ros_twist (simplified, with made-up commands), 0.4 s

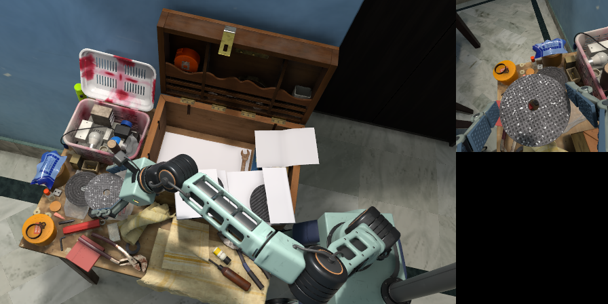R 732 -99 211, 66 -13 -74, -19 -98 0, 109. Camera 538 290 1240, -11 -44 -89, -99 2 11

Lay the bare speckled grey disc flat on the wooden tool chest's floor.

twist: {linear: {x: -0.160, y: -0.171, z: 0.025}, angular: {x: 0.01, y: 0.02, z: -0.02}}
gripper: {position: 0.099}
